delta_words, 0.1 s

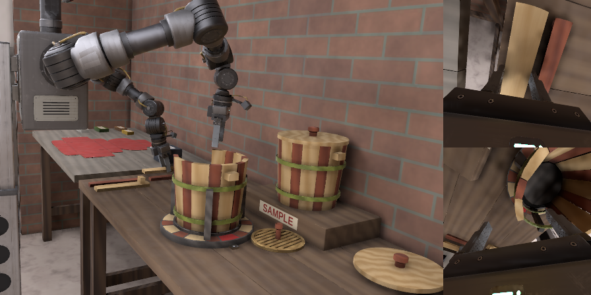R 2 260 1418, -7 100 0, -13 -1 -99, 110. L -230 498 1934, 24 96 14, 52 0 -86, 49. Base. Camera 1311, 1 20 98, 100 -6 0

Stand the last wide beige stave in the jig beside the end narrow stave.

R left 14 up 37 away 19 tipaway 9 ccw 13 tipleft 5 L right 2 up 39 near 11 tipnear 2 cw 3 tipright 1 close 10
